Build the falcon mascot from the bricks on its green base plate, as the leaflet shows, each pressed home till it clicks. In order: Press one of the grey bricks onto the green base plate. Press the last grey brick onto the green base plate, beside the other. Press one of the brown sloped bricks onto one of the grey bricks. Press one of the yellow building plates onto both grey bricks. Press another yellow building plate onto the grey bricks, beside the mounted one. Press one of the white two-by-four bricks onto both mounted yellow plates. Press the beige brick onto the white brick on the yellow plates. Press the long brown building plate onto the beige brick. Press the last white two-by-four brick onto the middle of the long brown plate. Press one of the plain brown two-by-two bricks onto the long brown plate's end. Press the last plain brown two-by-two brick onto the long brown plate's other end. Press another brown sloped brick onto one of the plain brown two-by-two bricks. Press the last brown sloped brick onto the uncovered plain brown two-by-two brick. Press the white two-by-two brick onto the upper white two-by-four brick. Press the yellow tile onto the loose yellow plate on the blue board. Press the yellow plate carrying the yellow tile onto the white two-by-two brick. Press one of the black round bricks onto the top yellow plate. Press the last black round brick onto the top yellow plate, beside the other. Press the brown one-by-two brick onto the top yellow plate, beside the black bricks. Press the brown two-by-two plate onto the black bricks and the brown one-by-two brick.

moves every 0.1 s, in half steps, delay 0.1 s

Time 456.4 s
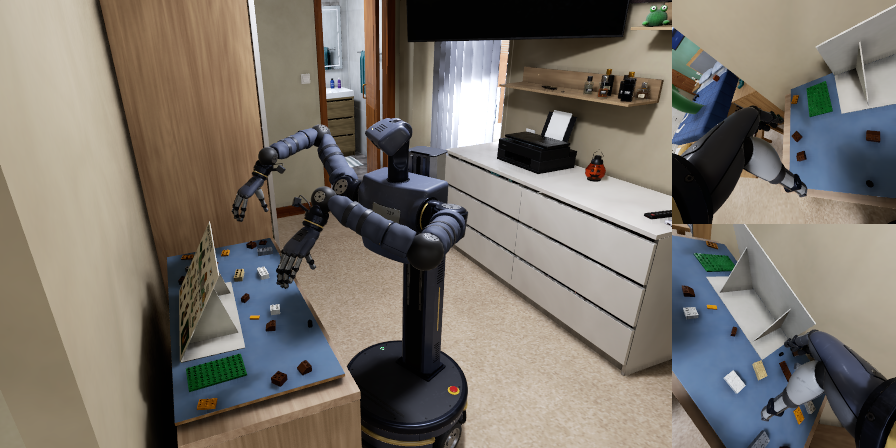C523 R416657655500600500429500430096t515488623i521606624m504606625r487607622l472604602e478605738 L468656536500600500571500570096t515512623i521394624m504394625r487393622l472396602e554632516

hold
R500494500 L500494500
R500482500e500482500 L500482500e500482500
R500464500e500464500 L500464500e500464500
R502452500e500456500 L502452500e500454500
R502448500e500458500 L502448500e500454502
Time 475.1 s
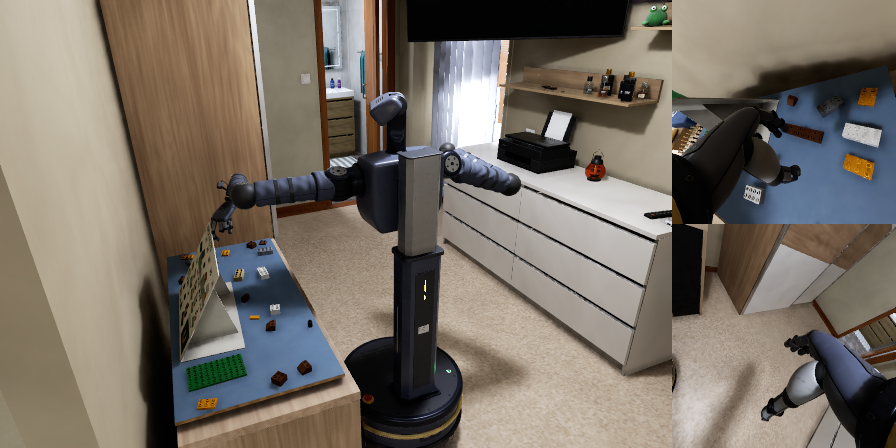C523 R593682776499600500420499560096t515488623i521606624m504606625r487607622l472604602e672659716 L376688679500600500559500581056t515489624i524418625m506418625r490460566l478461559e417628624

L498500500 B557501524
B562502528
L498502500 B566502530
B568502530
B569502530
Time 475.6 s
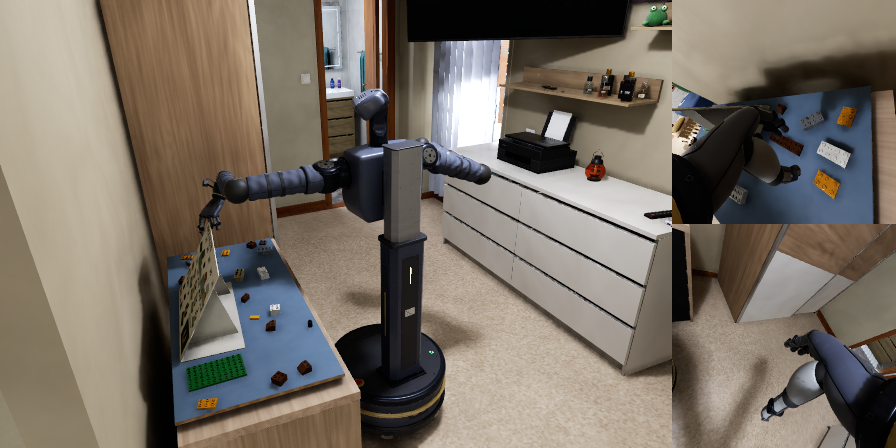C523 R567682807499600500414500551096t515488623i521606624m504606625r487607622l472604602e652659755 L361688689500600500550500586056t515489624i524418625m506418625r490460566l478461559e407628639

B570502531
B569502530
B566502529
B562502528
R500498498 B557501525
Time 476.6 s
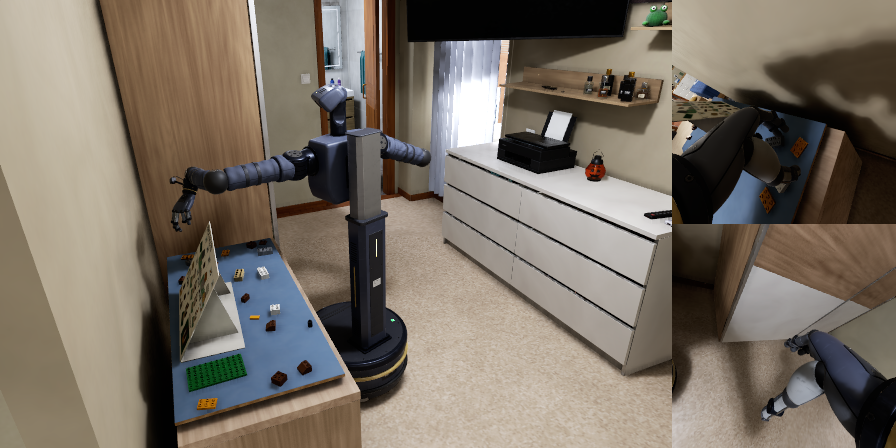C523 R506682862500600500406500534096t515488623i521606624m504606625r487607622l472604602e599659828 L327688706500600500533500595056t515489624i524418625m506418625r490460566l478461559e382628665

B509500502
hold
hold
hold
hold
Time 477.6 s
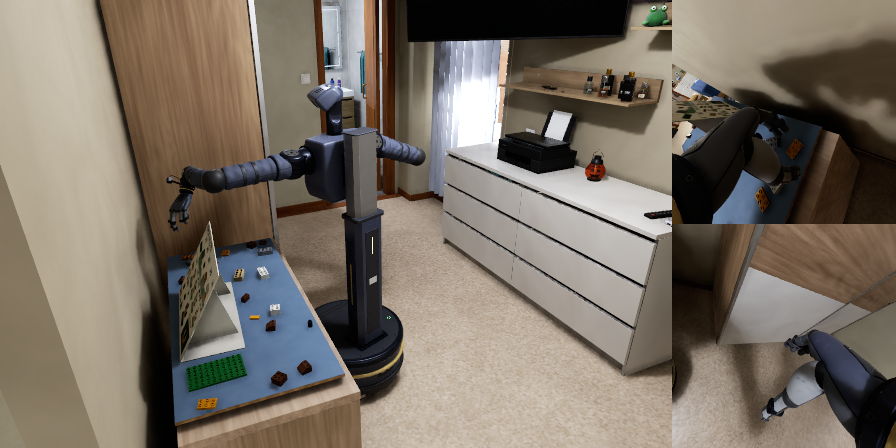C523 R501682866500600500405500532096t515488623i521606624m504606625r487607622l472604602e595659833 L324688707500600500531500595056t515489624i524418625m506418625r490460566l478461559e380628667

L540546426500524500500
L549548410500530500500
L550544406500532500500
L548538412500532500500e604516421
L542532425500526500500
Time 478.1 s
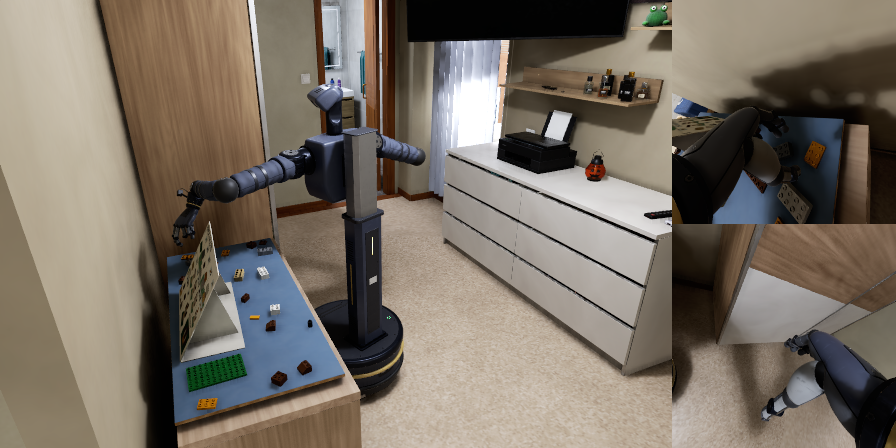C523 R501682865500600500405500532096t515488623i521606624m504606625r487607622l472604602e595659833 L334699688500600500551500586056t515489624i524418625m506418625r490460566l478461559e397632649

L534528439500518500500
L521530462500510500500
L509532484
L501520496
hold
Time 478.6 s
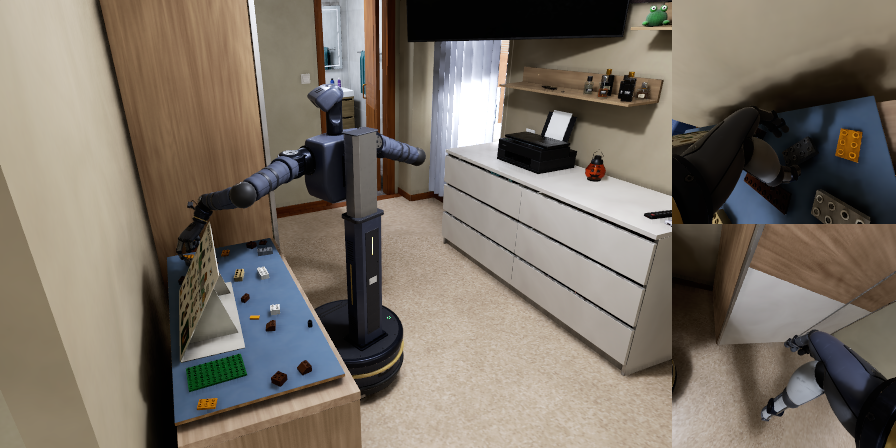C523 R501682866500600500405500532096t515488623i521606624m504606625r487607622l472604602e595659833 L342708674500600500564500577056t515489624i524418625m506418625r490460566l478461559e412633640

L500500500
hold
L500502500t500496500i500504500m500504500
L499514502t500495500i500505500m500505500
L499526502t500495500i500505500m500505500
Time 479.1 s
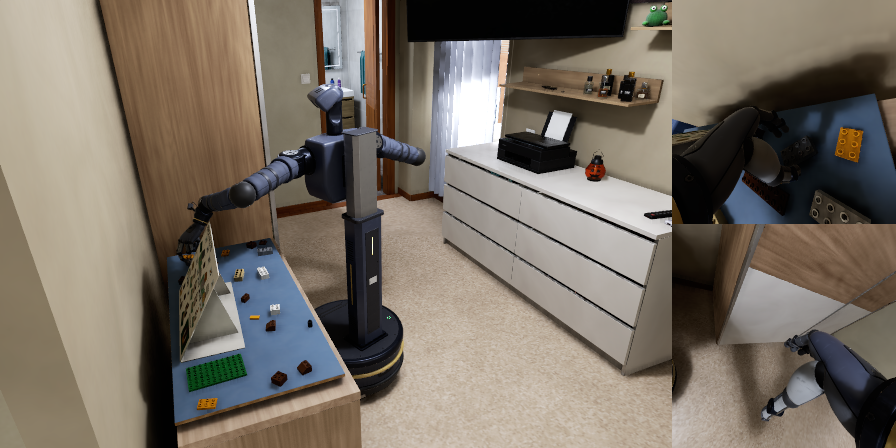C523 R501682866500600500405500532096t515488623i521606624m504606625r487607622l472604602e595659833 L342709674500600500564500577054t515488624i524418625m506419625r490460566l478461559e412633640

L500530500t500496500i500505500m500505500
L500524500t500496500i500505500m500505500e495506503
L502516501t500496500i500505500m501505500
L500510500t500496500i500505500m501505500
Lt500496500i500505500m500505500
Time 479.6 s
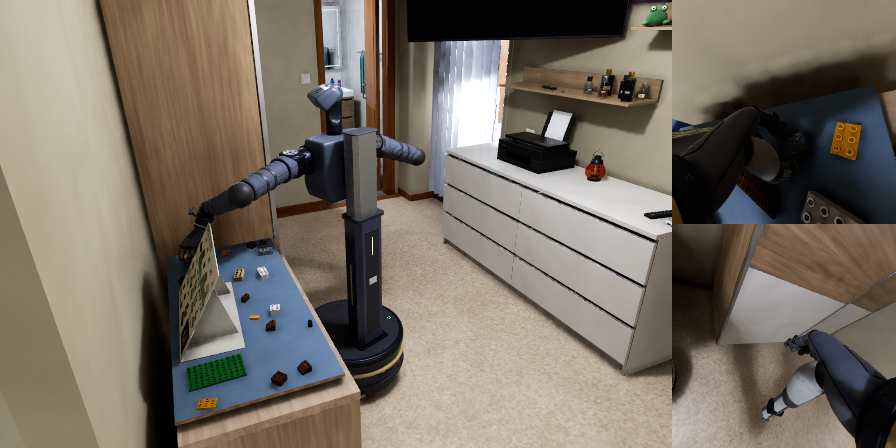C523 R501682866500600500405500532096t515488623i521606624m504606625r487607622l472604602e595659833 L342715674500600500564500577039t515481624i524427625m506428625r490460566l478461559e410634641

Lt500496500i500505500m500505500
Lt500496500i500505500m500505500
Lt500495500i500505500m500505500
Lt500498500i500501500m500501500
L502496501t501483496i499507498m499507497r500500498l501499499
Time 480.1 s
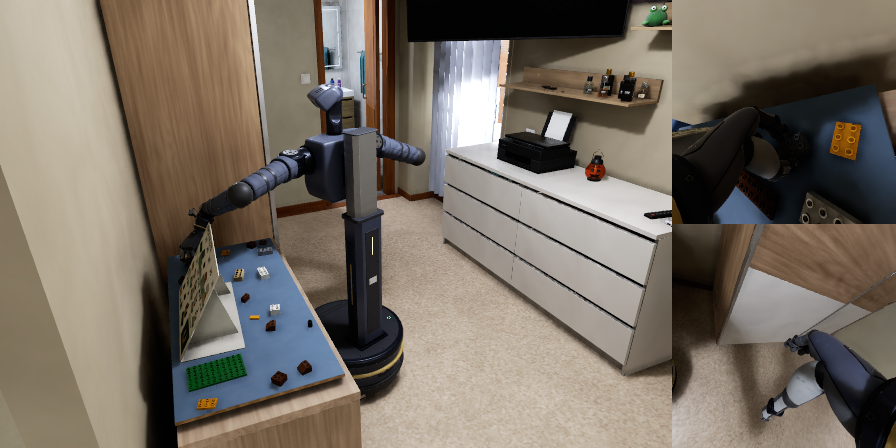C523 R501682866500600500405500532096t515488623i521606624m504606625r487607622l472604602e595659833 L342716674500600500564500577029t515478625i524434626m507434626r490460566l478461559e409634641

L504470507t503468489i498514495m499514493r500500497l501499498
L509444519t504459483i497519493m499519491r500500497l501499497
L525440559t504461483i497519493r500500497
L541450603t504460483i497521493m499520491r500500497l500500498e460504522
L548466630r500500497l500500498
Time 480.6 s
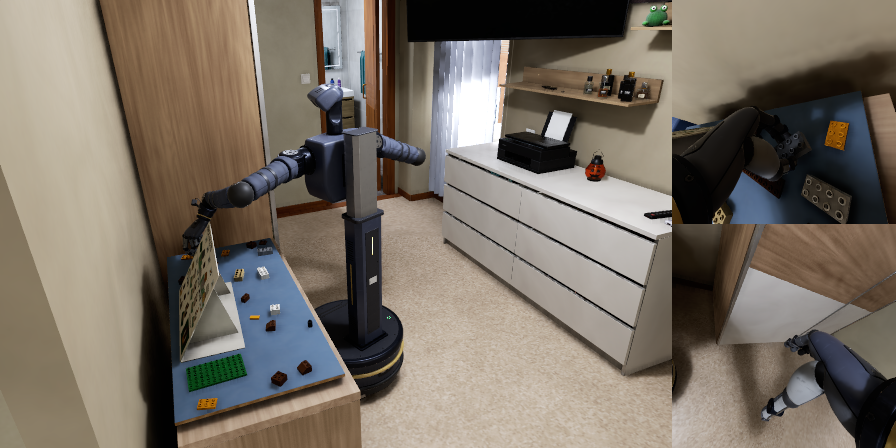C523 R501682865500600500405500532096t515488623i521606624m504606625r487607622l472604602e595659833 L346705683500600500564500577025t516474624i523434625m506434625r490460563l479460556e410633641

L553478636i498521492r500500497l500500498
L553488634
L553492627r500499497l500499498
L547498611
L540502594
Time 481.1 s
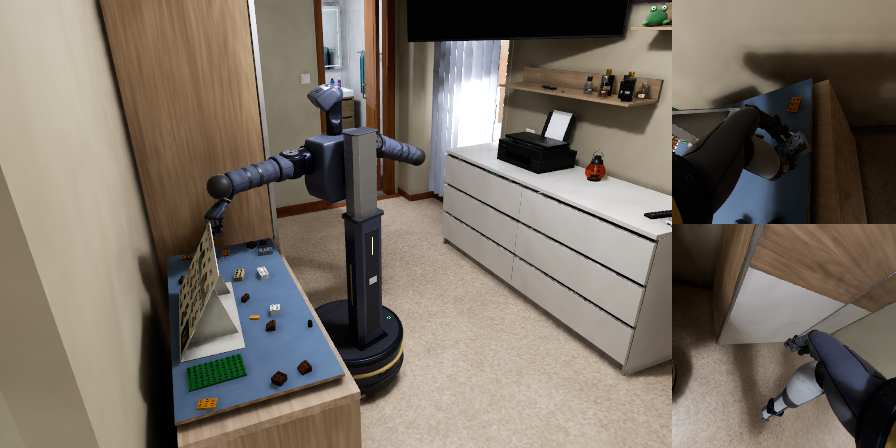C523 R501682866500600500405500532096t515488623i521606624m504606625r487607622l472604602e595659833 L360700718499600500564501577025t515475624i524435625m506435625r490459558l478460553e387631658

L528506570t504460482r500499498l500499498
L518510547
L510506524
L504502507r500498499
Le498494501
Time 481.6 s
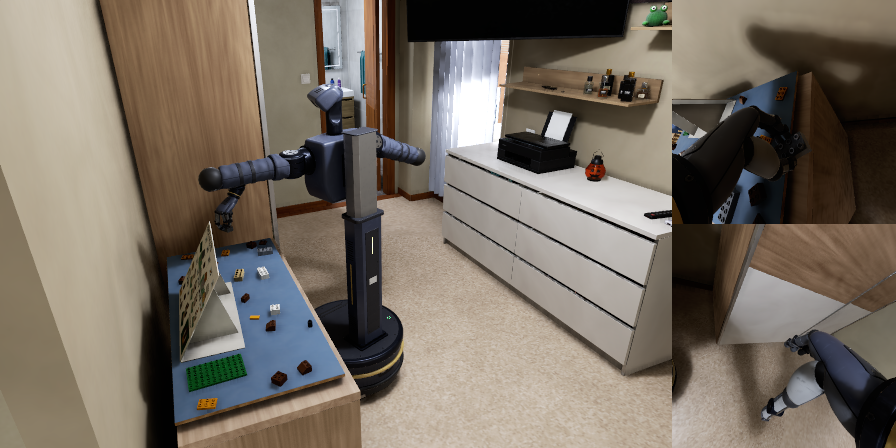C523 R501682866500600500405500532096t515488623i521606624m504606625r487607622l472604602e595659833 L365702731500600500564500577025t515475624i524435625m506435625r490458556l478458551e375629676

hold
hold
hold
B496500498
B490500495
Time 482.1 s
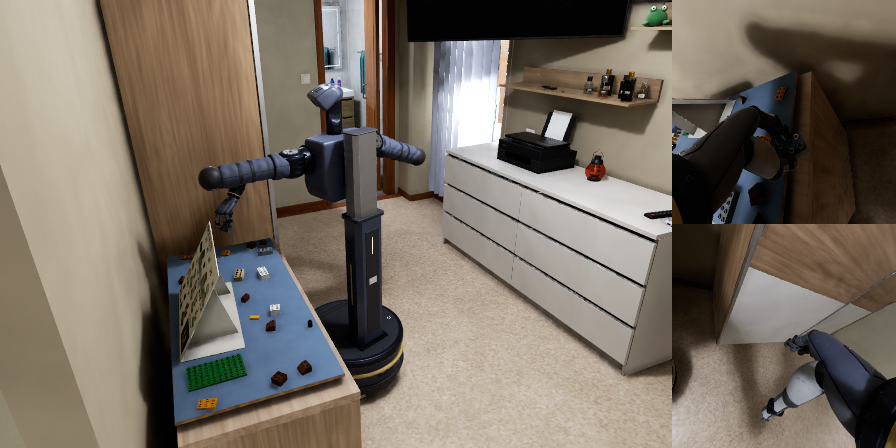C523 R501682866500600500405500532096t515488623i521606624m504606625r487607622l472604602e595659832 L365702731500600500564500577025t515475624i524435625m506435625r490457556l478458551e374628676

B482500491
B474500487
B467500484
B461501481
B455501477
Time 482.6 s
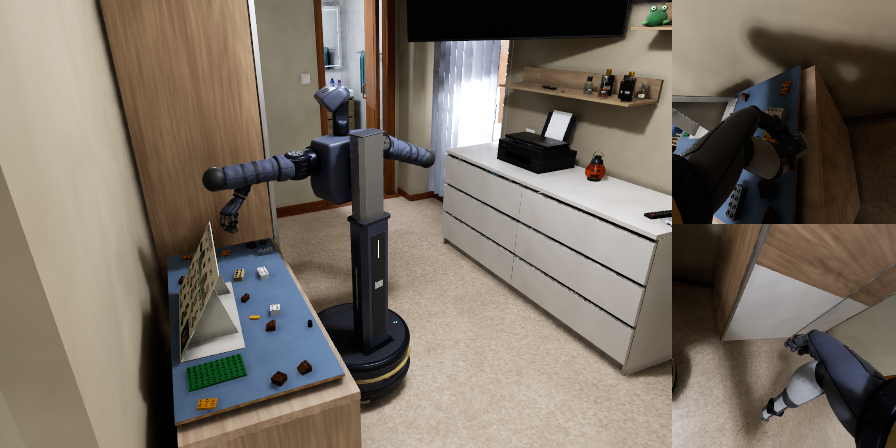C523 R515682856500600500407500536096t515488623i521606624m504606625r487607622l472604602e605659821 L373702727500600500567500574025t515475624i524435625m506435625r490457556l478458551e379628672

B448501476
L502498498 B443501474
R503498496 L502498498 B439502471
B435502468
B432502468
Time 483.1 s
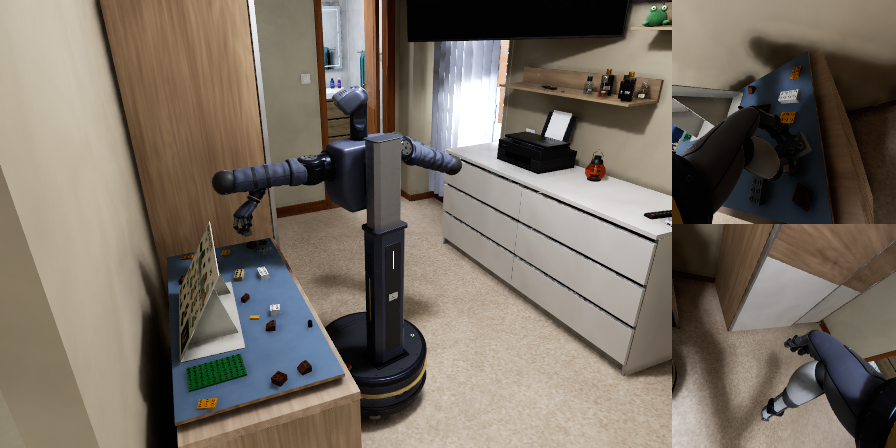C523 R546682830500600500411500546096t515488623i521606624m504606625r487607622l472604602e631659788 L392702717500600500574500567025t515475624i524435625m506435625r490457556l478458551e391628663

B430502468
B428502466
B427502466
B428502465
B429502466
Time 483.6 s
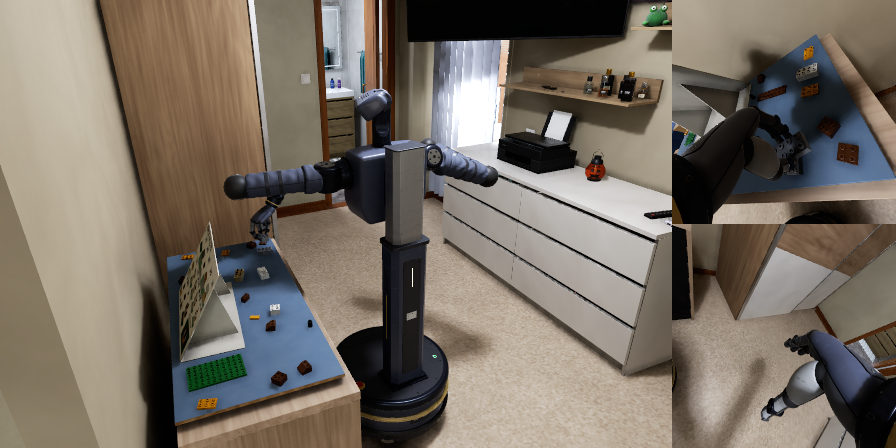C523 R580682793499600500417500556096t515488623i521606624m504606625r487607622l472604602e659659741 L413702700500600500582500557025t515475624i524435625m506435625r490457556l478458551e406628647

R500500500 B430502467
B433502468
B436502469
B440502472
B445502474
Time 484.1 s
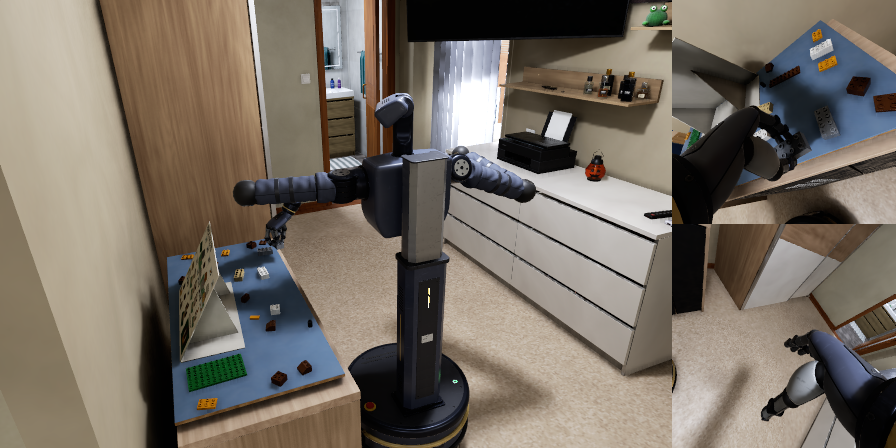C523 R609682754499600500425499566096t515488623i521606624m504606625r487607622l472604602e681659692 L432702683500600500588500547025t515475624i524435625m506435625r490457556l478458551e418628630

B450502477
B456501481
R498500502 B463501484
R496500503 L498502500 B469501486
B476501489
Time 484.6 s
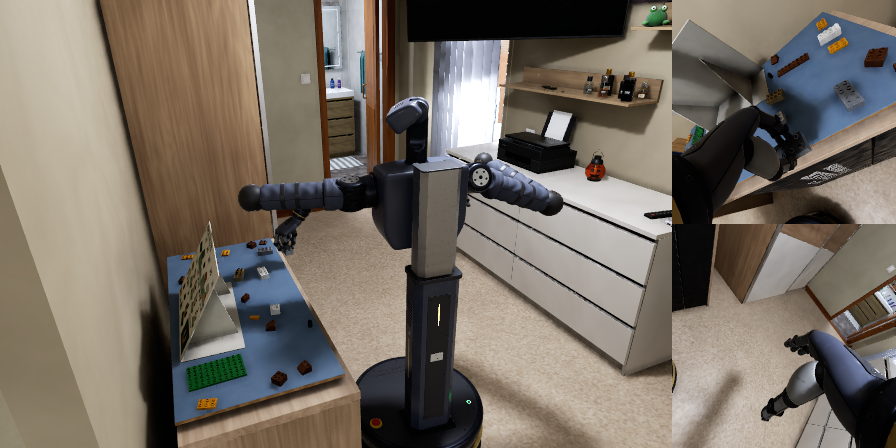C523 R625682727499600500431499572096t515488623i521606624m504606625r487607622l472604602e692659657 L443702670500600500592500539025t515475624i524435625m506435625r490457556l478458551e425628618

B484501494
B492501497
B498501501
B503501508
B506501517
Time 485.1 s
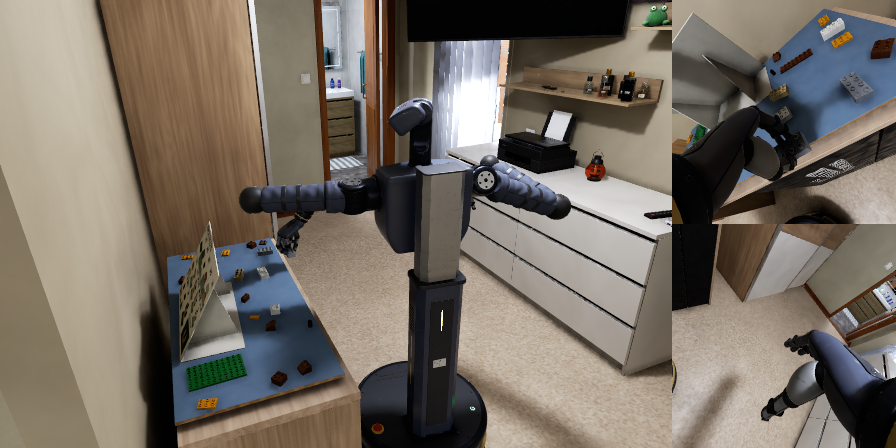C523 R627682721500600500431500573096t515488623i521606624m504606625r487607622l472604602e695659647 L444702665500600500592500539025t515475624i524435625m506435625r490457556l478458551e427628613

B509501526
R498500500 L498500498 B511501535
B514501544
R498500502 B516501552
B518501558
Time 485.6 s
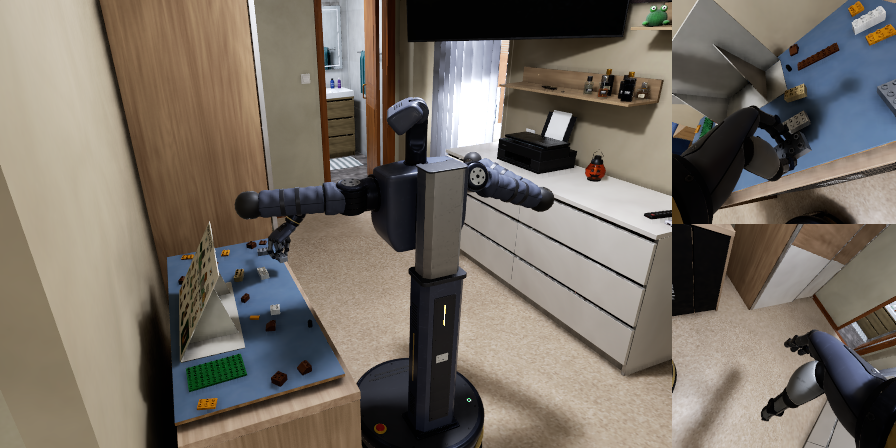C523 R610682733499600500422500563096t515488623i521606624m504606625r487607622l472604602e688659667 L436702654500600500586500551025t515475624i524435625m506435625r490457556l478458551e426628601

R498500500 B520502564
L500500498 B522502570
R498500500 B523502574
B523502576
R498500500 B524502579
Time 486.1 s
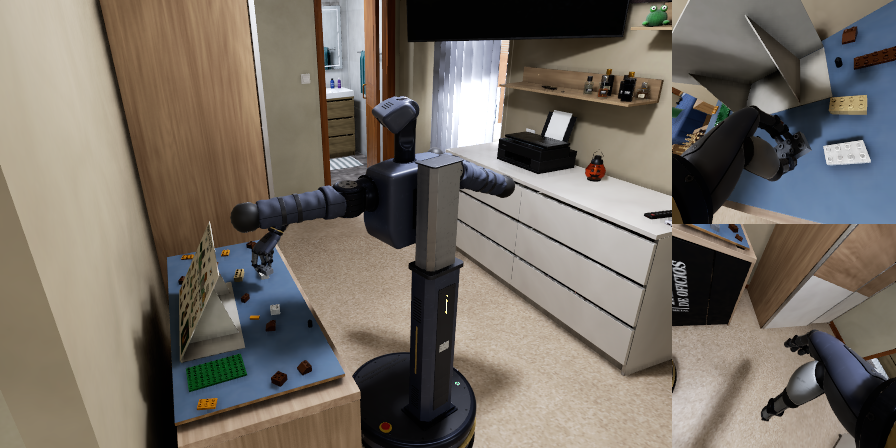C523 R571682751500600500408500540096t515488623i521606624m504606625r487607622l472604602e665659706 L424702628500600500570500571025t515475624i524435625m506435625r490457556l478458551e428628575

B524502580
Lt506460482i496522491 B524502580
B523502578
B523502576
B522502572
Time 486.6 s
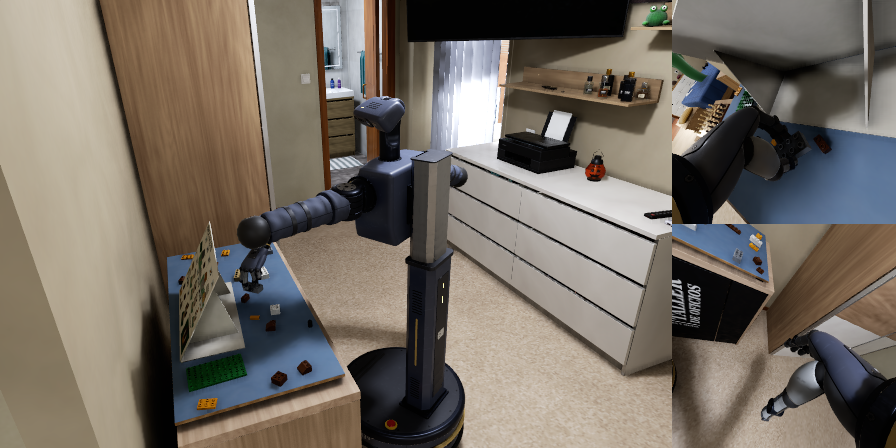C523 R523682757500600500401500511096t515488623i521606624m504606625r487607622l472604602e626658743 L420702597500600500546500589025t517475624i522434625m506435625r490457556l478458551e439628547

B520502567
Lt502460482i499522492m500518492 B517502560
R503498500 B515502553
B513502546
R503500500 B511501537
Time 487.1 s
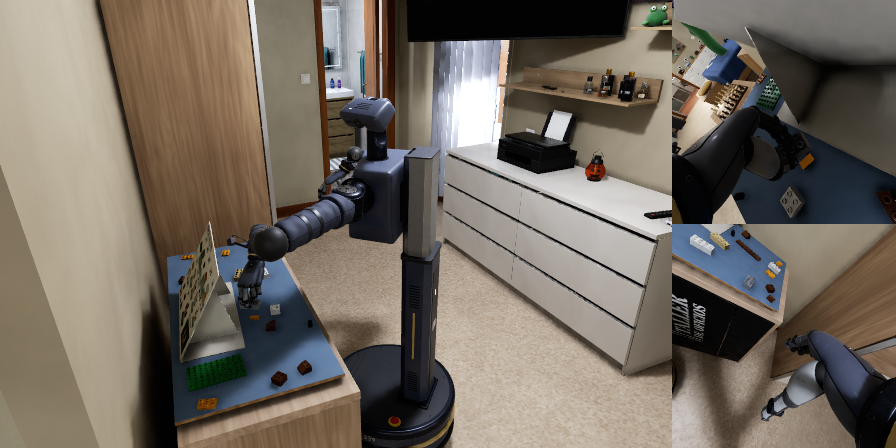C523 R486682752500600500401500488096t515488623i521606624m504606625r487607622l472604602e588658763 L423702572500600500524500597025t516475624i523434625m507435625r490457556l478458551e454628528

L499500501 B508501528
R501500501 B506501519
B503501511
R504500501 L501498501
hold
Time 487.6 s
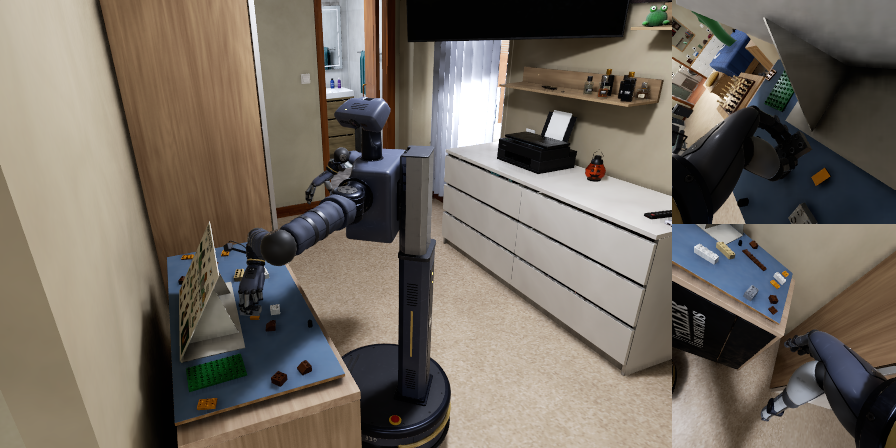C523 R475682749500600500402500481096t515488623i521606624m504606625r487607622l472604602e573659768 L424702565500600500517500599025t516475624i523434625m507435625r490457556l478458551e460628522

hold
hold
hold
hold
L500500500
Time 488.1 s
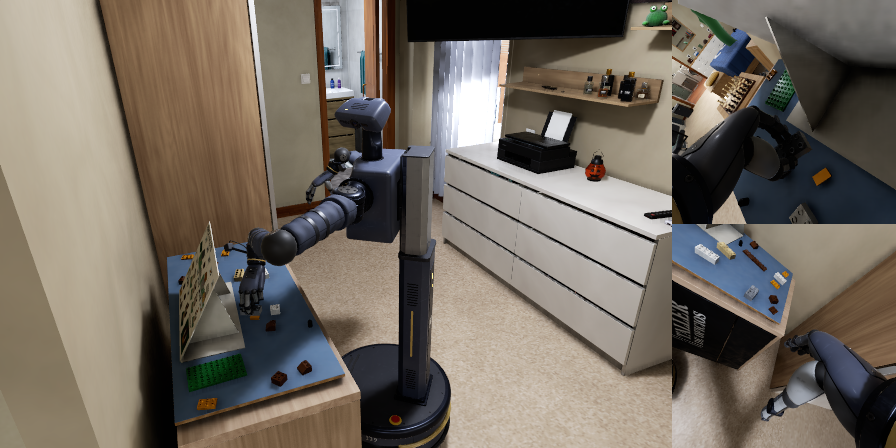C523 R475682749500600500402500481096t515488623i521606624m504606625r487607622l472604602e573659767 L425702565500600500516500599025t516475624i523434625m507435625r490457556l478458551e460628522

hold
hold
L507486482500518500500 B500500500
L518472461500540500500t502460482
L519472440500560500500
L514482425503574500500
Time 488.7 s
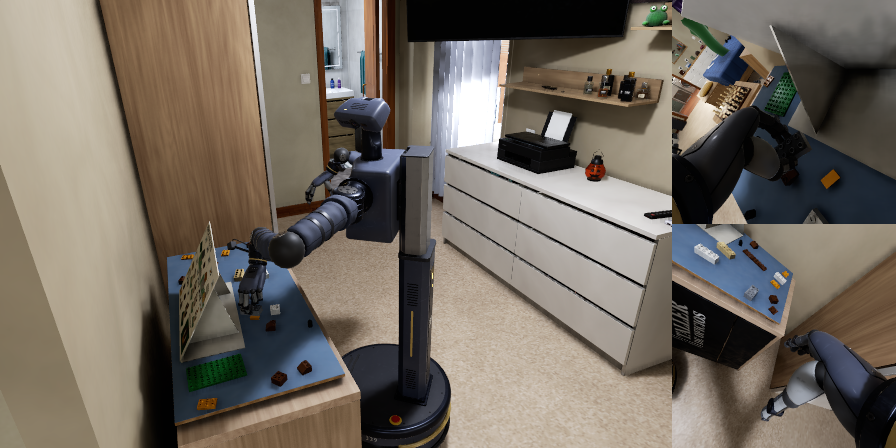C523 R475682749500600500402500481096t515488623i521606624m504606625r487607622l472604602e573659767 L426699561500600500530500595025t516475624i523434625m507435625r490457556l478458551e469629517

L506490422501582501500
L500494425499586501500e684508486
L494496431499586501500e651498504
L490498435501584501500
L488500442501576501500
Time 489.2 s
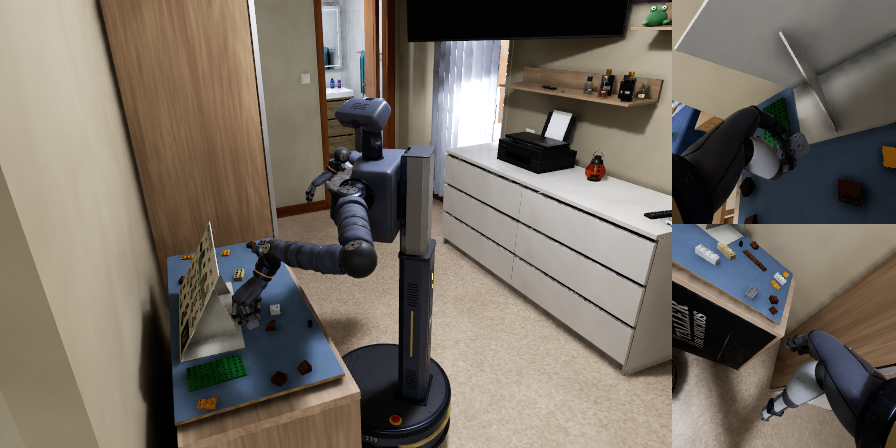C523 R475682749500600500402500481096t515488623i521606624m504606625r487607622l472604602e573659767 L428696542501600500587499550025t514474624i523435625m507434626r490457556l478458551e514632509

L487500449501568501500e523442506
L485502456501562501500t505461483m498520491e489418503
L484502460503554503500e469424502
L484502466500546503500e475468500
L484502466500542503500
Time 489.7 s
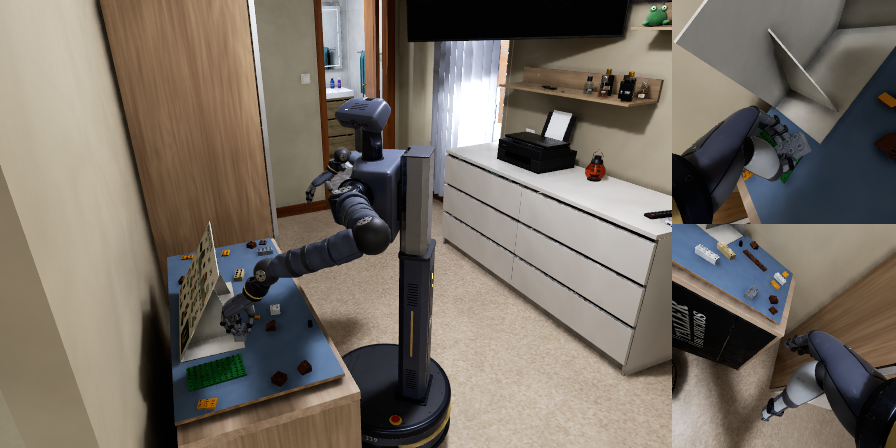C523 R475682749500600500402500481096t515488623i521606624m504606625r487607622l472604602e573659767 L424697529501600500599499490025t514474624i523435625m505434626r490457556l478458551e519616511

L485504467501546501500
L481508463500554500500
L474510459500564500500
L467516454500570500500
L458522451500574500500
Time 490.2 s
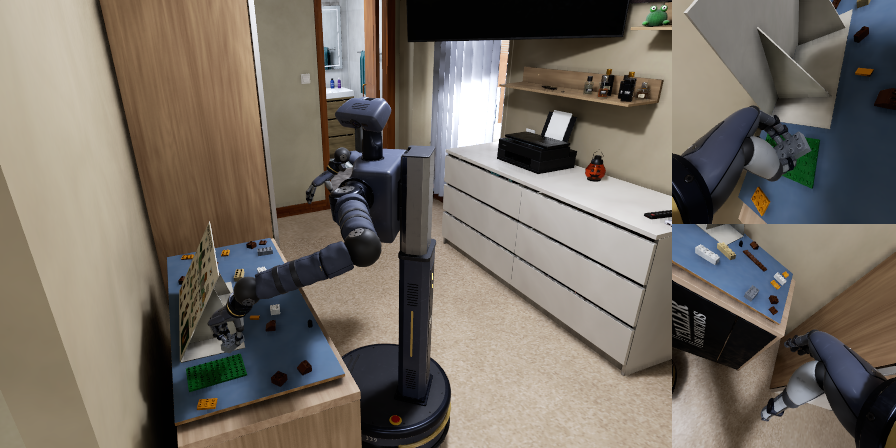C523 R475682749500600500402500481096t515488623i521606624m504606625r487607622l472604602e573659767 L419698518501600500584499446025t514474624i523434625m505434626r490457556l478458551e512626509

L458530457500570500500
L461540468499558501500
L472544480499540501500
L487542490499524501500
L499532496
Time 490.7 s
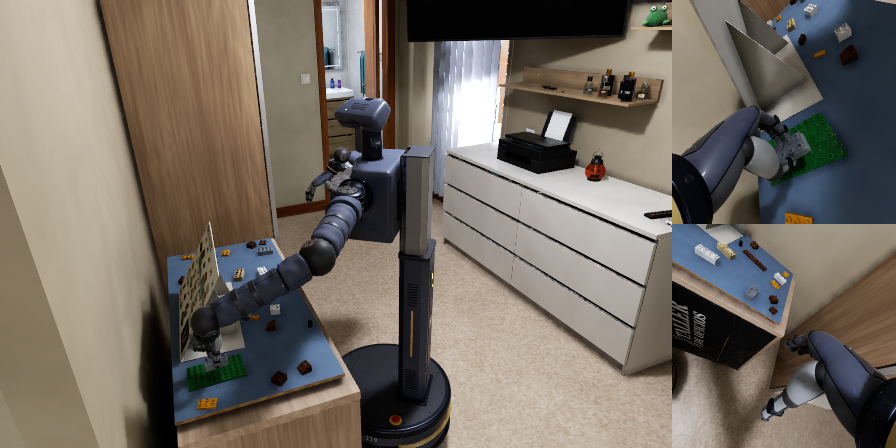C523 R475682749500600500402500481096t515488623i521606624m504606625r487607622l472604602e573659767 L409707509500600501542501409025t514474624i523434625m505434626r490457556l478458551e484631511

L501514499497502500500
hold
L500500500
L500500500500500500500
hold
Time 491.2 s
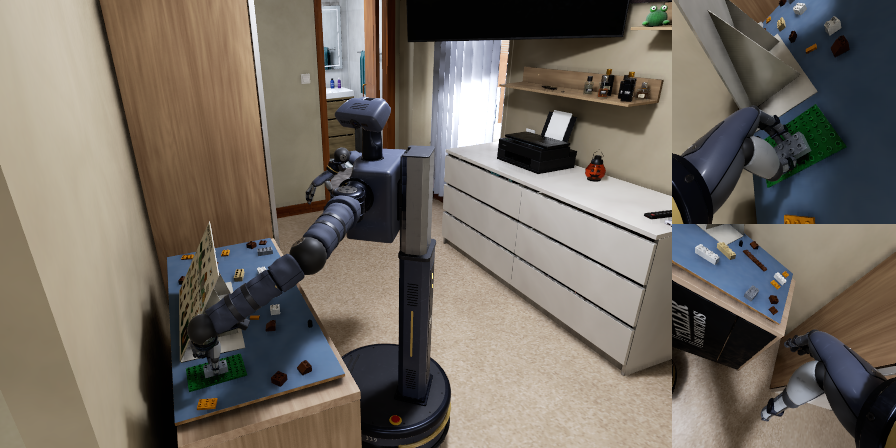C523 R475682749500600500402500481096t515488623i521606624m504606625r487607622l472604602e573659767 L409711508500600500538500408025t514474624i523434625m505434626r490457556l478458551e480631513

L500502500
L500506503
L500508503
L499506501
L500506500
L500506500
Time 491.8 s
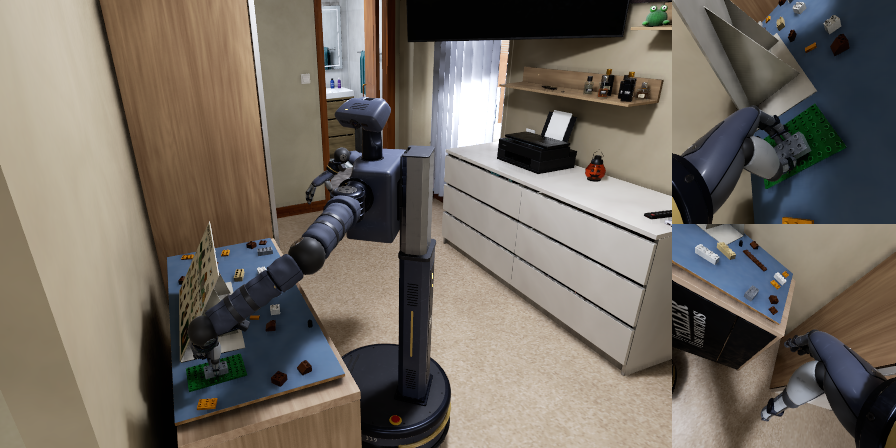C523 R475682749500600500402500481096t515488623i521606624m504606625r487607622l472604602e573659767 L409713509500600500538500407025t514474624i523434625m505434626r490457556l478458551e479631513

L501510499
L501514499
L501522499
L501530499
L500534497499502499500
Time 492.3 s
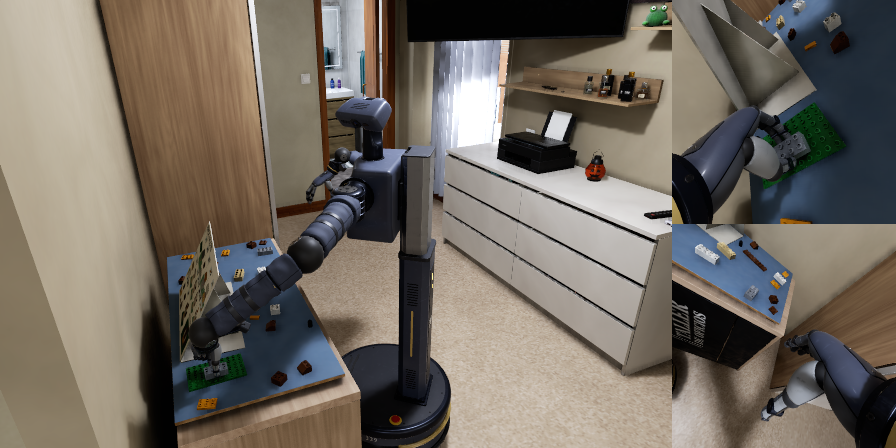C523 R476682749499600500402499481096t515488623i521606624m504606625r487607622l472604602e573659767 L409714509499600500538500408025t514475624i523435625m505435625r490457556l478458551e477631513

L500532497
L500526497t506459482i498519493
L501516496
L501510496
L501506496
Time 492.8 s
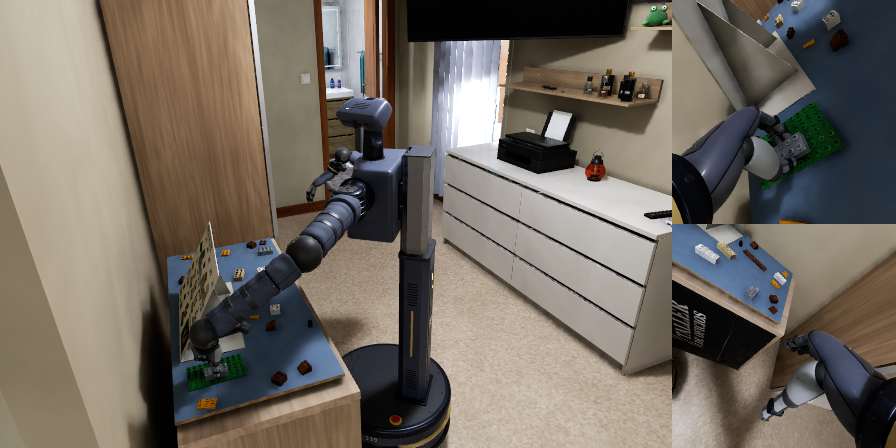C523 R476682750499600499402499481096t515488623i521606624m504606625r487607622l472604602e573659767 L409715509499600499538500407025t514476624i523436625m505436625r490457556l478458551e476631514

L501502499
hold
hold
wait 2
Lt502478494i499510497m501510496
L501500499t500499500i500501500m500501500
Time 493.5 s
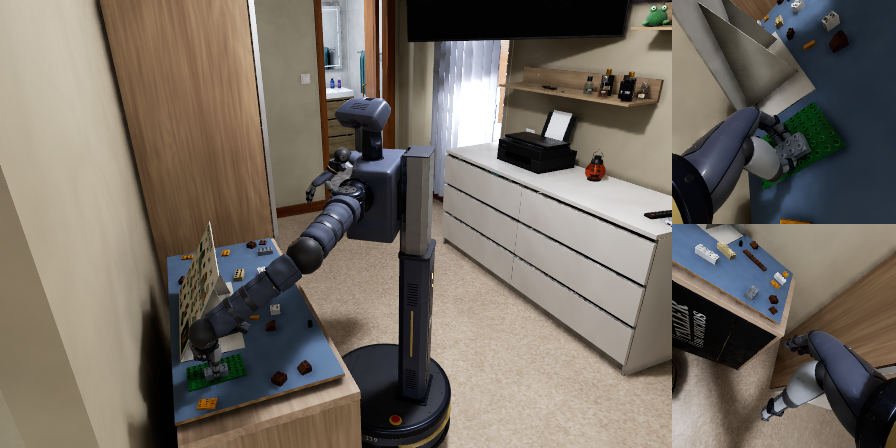C523 R475682749500600500402500481096t515488623i521606624m504606625r487607622l472604602e573659767 L409715509500600500537500407025t514475624i523435625m505435625r490457556l478458551e477631513

L501496499t500501500i500499500m500499500
L503490500t500502500i500497500m499497500
L510474504501500501500t500502500i500496500m499496500
L527456510503500500500t500506499i500492500m500492500r500501502l500501501e551492484
Re500496500 L559444521506498500500t501513499i500485500m501485500r500504504l501503503e591488479
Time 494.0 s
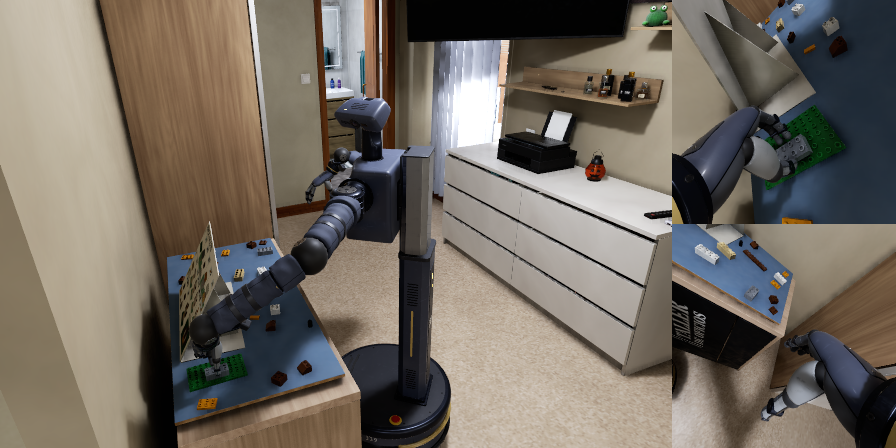C523 R475682749500600500402500481096t515488623i521606624m504606625r487607622l472604602e573659767 L410711509500600500537500407033t514479625i523431625m504431625r490457556l478458551e481630512

L589436531507498502500t501518500i500478500m501479500r500501505l501502505e622486477
L603424534507500502500t501521500i500477500m501477500r500501503
L600412537507502502500r499499504l500500502
L587402538506504503500l500500502
L569392539504506501500t500502500i501499500r500499503
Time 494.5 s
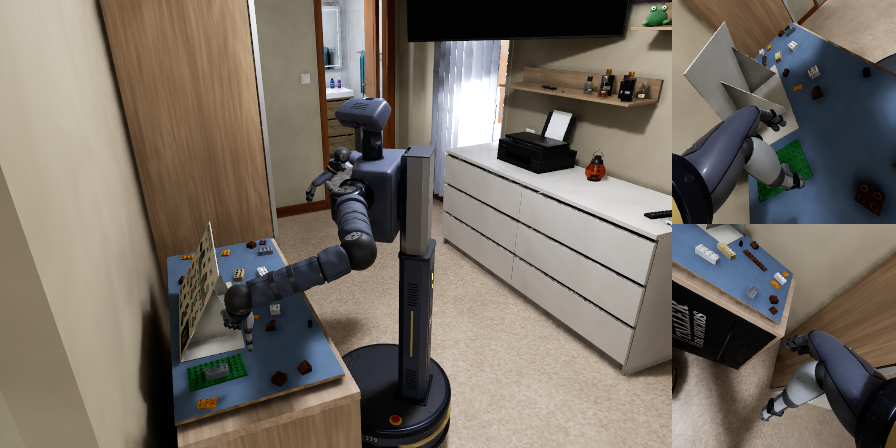C523 R475682749500600500402500481096t515488623i521606624m504606625r487607622l472604602e573659767 L434691518498600505537505407086t515504624i523402625m506403626r490459562l478461556e511626509

L536382543501510501500r500500502l500500502
L502378548500514500500
L464384552500518500500r500501501l501500502
L435396554497522500500r500501501
L410412556496524499500
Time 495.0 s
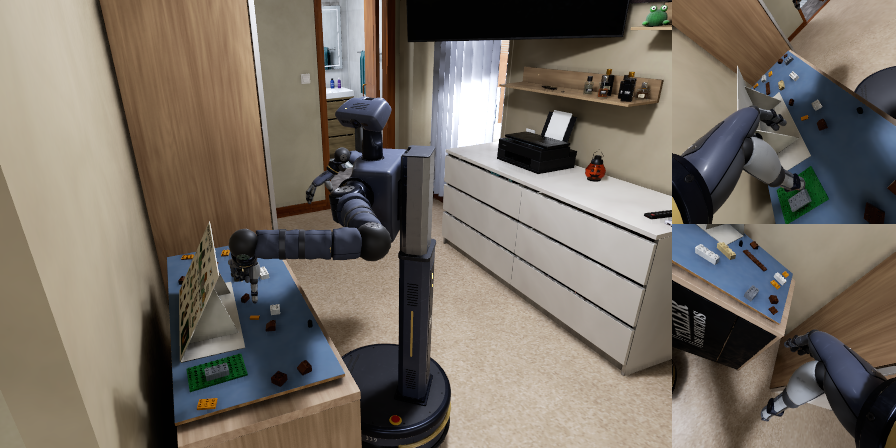C523 R475682749500600500402500481096t515488623i521606624m504606625r487607622l472604602e573659767 L436659530496600504526505404088t515505624i524402626m506402625r490459565l479461559e520621510

L396426556497524497500r500501501
L392442555497522497500
L396456550497520497500
L409470544497518497500
L424480537497516497500
